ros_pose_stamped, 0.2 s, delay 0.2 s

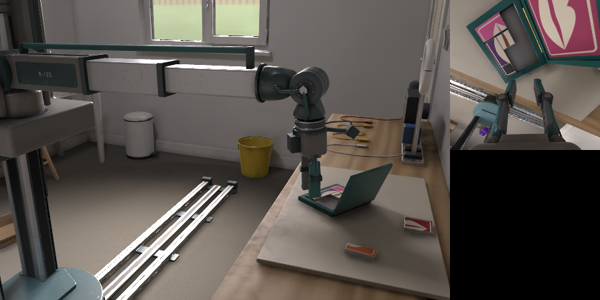R 939 -42 65, 7 4 -100, 51 -86 0, 34. Base. Camera 1078 -902 440, -35 88 -32, 93 37 0
pose: {position: {x: 0.9394, y: -0.0424, z: 0.0647}, orientation: {x: -0.964, y: -0.264, z: -0.041, w: 0.011}}
gripper: {position: 0.0340}
base: {forward: 0.0000, left: 0.0000, turn_left: 0.000}

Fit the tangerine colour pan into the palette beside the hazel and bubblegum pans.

pose: {position: {x: 0.9635, y: -0.1379, z: 0.0665}, orientation: {x: -0.973, y: 0.228, z: -0.023, w: -0.007}}
gripper: {position: 0.0645}
base: {forward: 0.0000, left: 0.0002, turn_left: 0.000}
